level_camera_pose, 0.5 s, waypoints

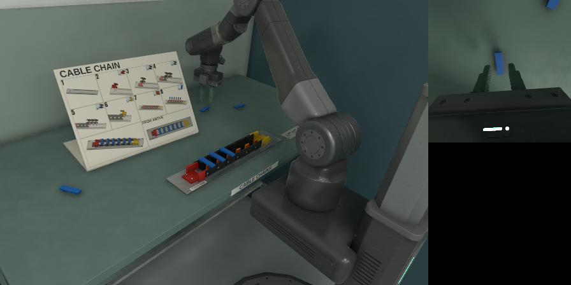R 10 540 1243, 0 100 0, 87 0 -50, 32. Base. Camera 593, 4 52 86, 100 -8 0
R503635561500600500587500450032 B500500500

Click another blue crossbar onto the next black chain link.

R502644561500600500587500451032
